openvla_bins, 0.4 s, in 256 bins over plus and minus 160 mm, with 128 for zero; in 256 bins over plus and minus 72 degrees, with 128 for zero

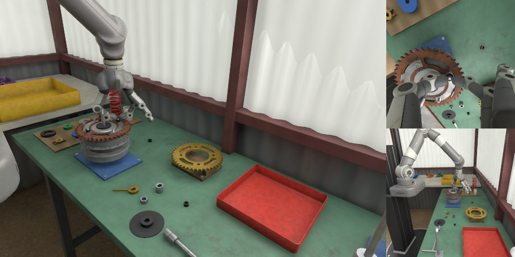R -257 -33 871, -5 90 43, 92 -13 37, 7, tips 0 -17 158, 30 111 168, 0 13 160, -30 106 171. Base. Camera 1243, 5 -90 -44

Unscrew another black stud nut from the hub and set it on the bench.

128 128 128 126 162 144 21 128 126 128 128 129 127 128 132 128 128 130 126 128 128 128
